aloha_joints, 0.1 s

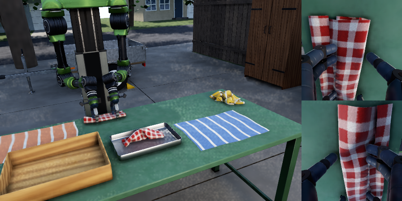R joints -24 -7 111 -16 -67 -156, 457 -84 23, 0 0 -100, -100 -2 0, 52, tips 0 -35 145, 12 34 146, -12 34 146. L joints -30 -4 108 -21 -69 -147, 455 47 24, 0 0 -100, 100 3 0, 52, tips 0 35 146, 12 -34 147, -12 -34 146. Torso joints 638. Base. Camera 1804 -194 673, -87 31 -39, 36 93 -5
[-0.526, -0.077, 1.887, -0.370, -1.212, -2.565, 0.41, 0.000, 0.035, 0.146, 0.012, -0.034, 0.147, -0.012, -0.034, 0.146, -0.417, -0.120, 1.929, -0.274, -1.164, -2.724, 0.41, 0.000, -0.035, 0.145, 0.012, 0.034, 0.146, -0.012, 0.034, 0.146, 0.638, 0.000, 0.000, 0.000]

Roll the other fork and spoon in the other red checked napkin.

[-0.525, -0.077, 1.875, -0.371, -1.199, -2.561, 0.41, 0.000, 0.035, 0.146, 0.012, -0.034, 0.147, -0.012, -0.034, 0.146, -0.418, -0.121, 1.918, -0.276, -1.151, -2.719, 0.41, 0.000, -0.036, 0.146, 0.012, 0.034, 0.146, -0.012, 0.034, 0.147, 0.638, 0.000, 0.000, 0.000]
